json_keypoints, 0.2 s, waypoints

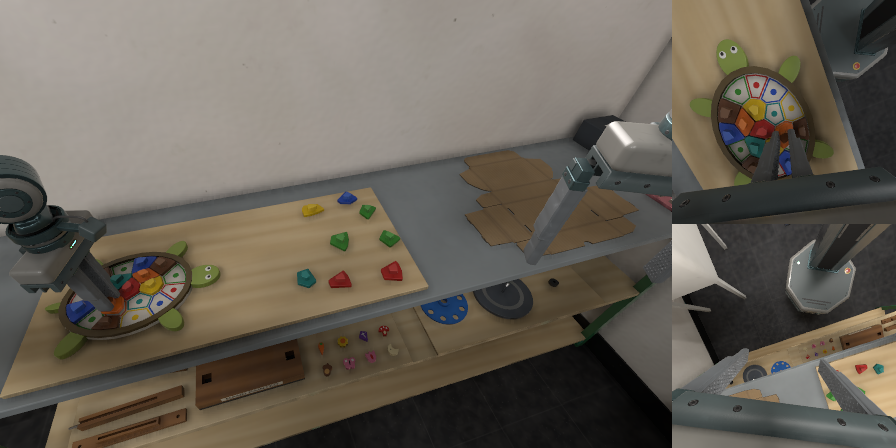R 439 -242 263, 0 0 -100, 0 100 0, 128. L 368 497 52, 0 0 -100, -97 -23 0, 15. Base. Camera 133 17 572, 69 14 -71, 20 -98 0
{"right": {"points": [439.5, -241.3, 382.7, 439.2, -315.5, 262.9, 439.2, -167.5, 262.6]}, "left": {"points": [368.1, 497.2, 172.0, 350.8, 492.7, 52.0, 385.3, 500.9, 52.0]}, "base": [0.0, 0.0, 0.000]}

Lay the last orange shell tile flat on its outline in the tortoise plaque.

{"right": {"points": [439.2, -241.6, 382.7, 439.1, -315.8, 262.8, 439.1, -167.8, 262.7]}, "left": {"points": [368.1, 496.7, 164.9, 358.3, 494.0, 44.9, 378.0, 498.6, 44.9]}, "base": [-0.8, 0.1, 0.000]}
